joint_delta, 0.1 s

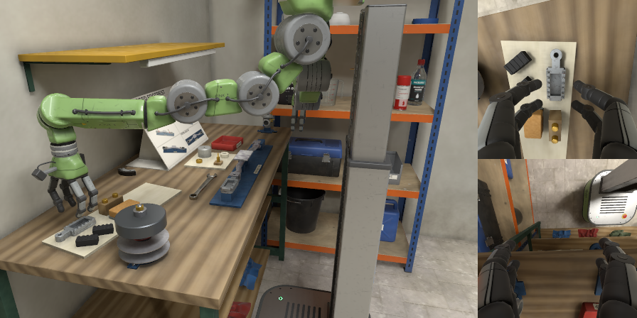R joints 80 -44 88 66 125 141 -45, 137 -518 83, 0 0 -100, 0 100 0, 126, tips 18 -74 147, 18 74 147, -18 74 147, -18 -74 147. L joints 22 41 32 20 142 114 -71, 627 417 72, 0 0 -100, 98 -21 0, 49, tips 18 32 146, 18 -32 146, -18 -32 146, -18 32 146. Torso joints 747. Base. Camera 4 1104 505, 24 -91 -35, -97 -25 -1

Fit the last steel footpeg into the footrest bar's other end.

R499500500500500500501500i500500500m500500500 L501494474510516469516501t500500500i500499500m500500500r500500500 B500500500
